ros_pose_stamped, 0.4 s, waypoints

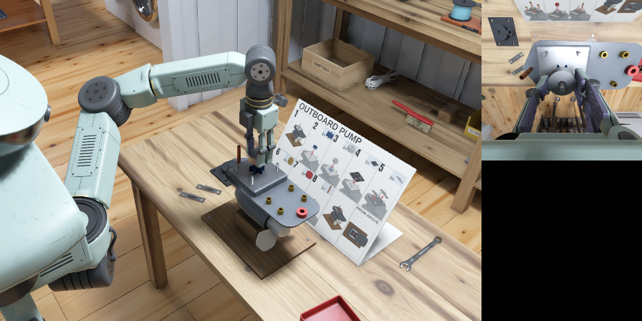R 716 64 281, 0 0 -100, 0 -100 0, 45. Base. Camera 112 -639 1008, 48 61 -63, 79 -61 0
pose: {position: {x: 0.7160, y: 0.0641, z: 0.2810}, orientation: {x: 1.000, y: -0.001, z: -0.001, w: 0.001}}
gripper: {position: 0.0446}
base: {forward: 0.0000, left: 0.0000, turn_left: 0.000}

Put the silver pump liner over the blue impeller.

pose: {position: {x: 0.7162, y: 0.0638, z: 0.2705}, orientation: {x: 1.000, y: -0.001, z: 0.000, w: 0.001}}
gripper: {position: 0.0350}
base: {forward: 0.0000, left: 0.0002, turn_left: 0.000}
